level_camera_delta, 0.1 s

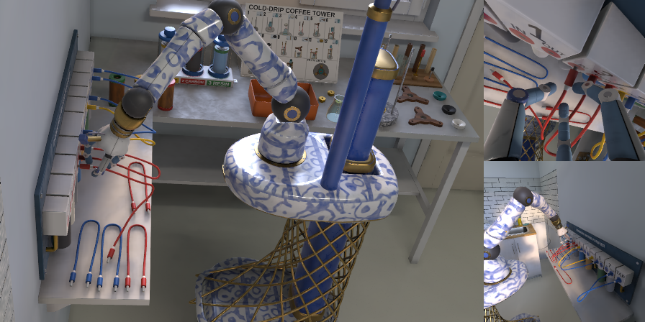R -233 1065 1343, -40 91 10, -5 -13 99, 34, tips 0 -23 147, 20 12 147, -25 13 147. Base. Camera 1253, 9 59 80, 99 -14 0

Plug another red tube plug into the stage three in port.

R498500499511482513497t500500500i501500500m505498499 B500500500
